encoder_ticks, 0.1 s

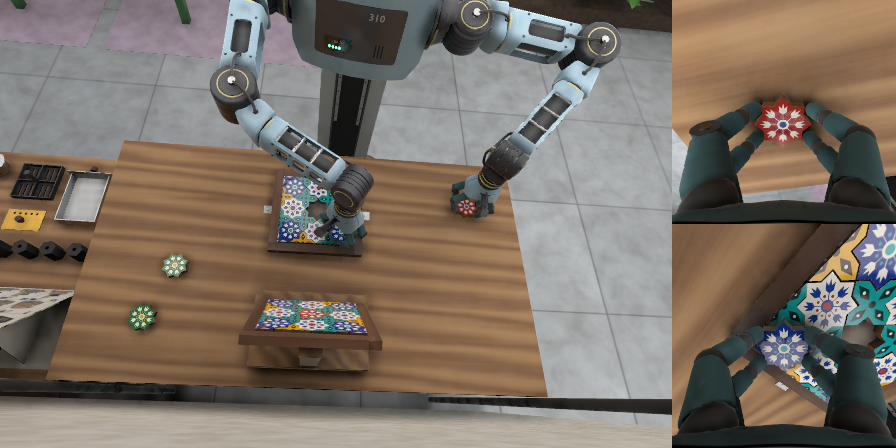R joints 79 2 -91 69 -100 85 15, 482 53 38, 0 0 -100, -60 -80 0, 39, tips 19 -28 131, 19 28 131, -19 28 131, -19 -27 131. L joints 65 96 -88 127 -102 70 -60, 325 378 18, 0 0 -100, -7 -100 1, 45, tips 19 30 131, 19 -31 131, -19 -31 131, -19 30 131. Torso joints 680. Base. Camera 867 36 897, -42 0 -91, -17 98 8
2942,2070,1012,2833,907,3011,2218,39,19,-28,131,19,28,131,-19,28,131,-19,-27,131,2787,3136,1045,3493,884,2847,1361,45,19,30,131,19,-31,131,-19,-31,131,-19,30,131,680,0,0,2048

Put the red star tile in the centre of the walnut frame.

2941,2070,1011,2833,906,3010,2218,24,19,-22,129,19,20,129,-19,20,129,-19,-19,129,2785,3134,1044,3492,883,2844,1361,36,19,27,131,19,-28,131,-19,-28,131,-19,27,131,680,0,0,2048
